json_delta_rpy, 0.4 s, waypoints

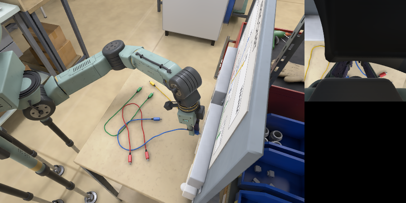R 774 -257 77, 17 -13 -98, -61 -80 0, 11. Base. Camera 569 -546 716, 12 58 -81, 96 -26 -4

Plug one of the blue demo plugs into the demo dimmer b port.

{"arm": {"position": {"x": 8.6, "y": -6.5, "z": -2.0}, "rotation": {"roll": -0.5, "pitch": -1.1, "yaw": -0.1}, "grip": 0.00}, "base": {"forward": 0.3, "left": 0.2, "turn_left": 0.0}}
